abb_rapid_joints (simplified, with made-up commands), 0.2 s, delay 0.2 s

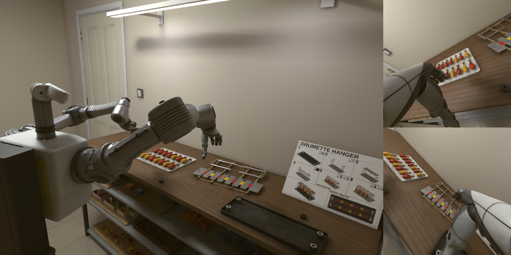R joints 41 131 -41 131 103 -40 31, 465 -499 270, 0 0 -100, 100 0 0, 104, tips 6 -39 115, 25 142 112, 7 142 112, -12 143 109. L joints 88 35 -57 104 -121 100 -101, 572 -25 197, 0 0 -100, -100 0 0, 104, tips 9 10 133, 25 -112 135, 6 -113 135, -11 -113 131. Torso joints 698. Base. Camera -551 -840 691, 89 37 -27, 39 -92 2
T_ROB_R: MoveAbsJ [41.0,130.9,-40.7,130.5,103.1,-40.4,30.6], v10, fine, tool0;
T_ROB_R: g_MoveTo 103.7;
T_ROB_R: Set_thumb [5.7,-39.2,114.6];
T_ROB_R: Set_index [24.9,142.2,112.1];
T_ROB_R: Set_middle [6.7,142.3,112.0];
T_ROB_R: Set_ring [-11.5,143.0,108.5];
T_ROB_L: MoveAbsJ [87.9,35.0,-57.5,103.7,-120.6,99.8,-100.7], v10, fine, tool0;
T_ROB_L: g_MoveTo 103.7;
T_ROB_L: Set_thumb [8.8,9.9,133.1];
T_ROB_L: Set_index [24.9,-112.5,134.8];
T_ROB_L: Set_middle [6.5,-112.6,135.3];
T_ROB_L: Set_ring [-11.4,-113.2,131.3];
Set_torso [697.9];
Set_base [0.0,0.0,0.0];

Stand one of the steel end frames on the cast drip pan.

T_ROB_R: MoveAbsJ [41.0,130.8,-40.9,130.3,103.2,-40.3,30.4], v150, fine, tool0;
T_ROB_R: Set_thumb [5.7,-39.1,115.0];
T_ROB_R: Set_index [24.8,142.2,112.0];
T_ROB_R: Set_middle [6.6,142.3,112.0];
T_ROB_R: Set_ring [-11.4,142.8,108.5];
T_ROB_L: MoveAbsJ [88.0,34.8,-57.6,103.5,-120.7,99.8,-100.8], v40, fine, tool0;
Set_base [-9.9,-56.2,5.4];
